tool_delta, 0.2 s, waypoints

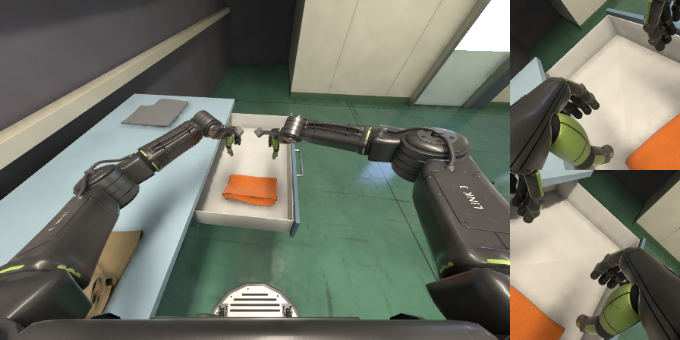R 76 489 539, -8 99 6, -10 -7 99, 54, tips 15 12 125, 21 81 125, 4 81 125, -12 82 122, -27 84 110. L -88 491 556, 9 100 3, -32 6 -95, 54, tips 15 -12 124, 21 -81 125, 4 -82 125, -12 -82 121, -27 -84 109. Base. Head 0 49. Camera 1376, 0 75 66, 100 0 0

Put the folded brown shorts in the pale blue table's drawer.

R493494454504499493499t500500500i500500500m500500500r500500500 L500511454496500501501t500500500i500500500r500500500l500501500 B500500500 E500500
